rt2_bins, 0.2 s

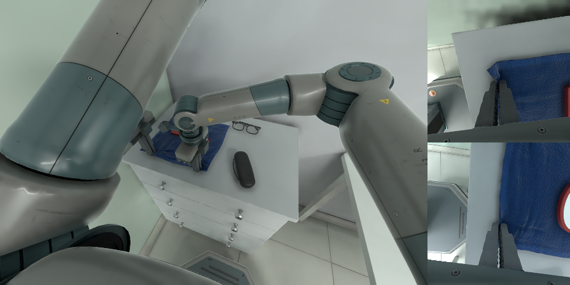R 421 203 855, 5 2 -100, 100 -3 5, 4. L 427 412 855, 4 -1 -100, 100 0 4, 5. Base. Camera 130 29 1352, 64 23 -73, 34 -94 0

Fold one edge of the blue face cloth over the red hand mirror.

0 132 128 128 128 128 128 251 132 128 128 128 128 128 250 128 128 128
